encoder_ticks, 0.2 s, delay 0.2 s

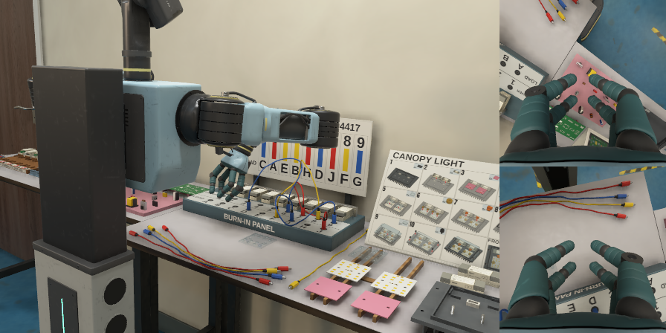R joints 84 26 -94 98 112 -82 -8, 355 -7 131, -43 19 -88, 26 96 9, 22, tips 19 -19 131, 19 19 131, -19 18 131, -19 -18 131. L joints 114 83 -104 114 108 -103 -22, 363 348 235, -17 -12 -98, -57 82 0, 16, tips 19 16 131, 19 -16 131, -19 -16 131, -19 16 131. Torso joints 700. Base. Camera -661 -820 504, 80 56 -22, 58 -81 3
3005,2343,980,3158,3320,1117,1961,22,19,-19,131,19,19,131,-19,18,131,-19,-18,131,3344,2996,867,3350,3278,882,1800,16,19,16,131,19,-16,131,-19,-16,131,-19,16,131,700,0,0,2048

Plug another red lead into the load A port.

2888,2480,1023,3277,3478,1287,2102,22,19,-19,131,19,19,131,-19,19,132,-19,-19,131,3344,2996,867,3350,3278,881,1800,16,19,16,131,19,-16,131,-19,-17,131,-19,16,131,700,0,0,2048
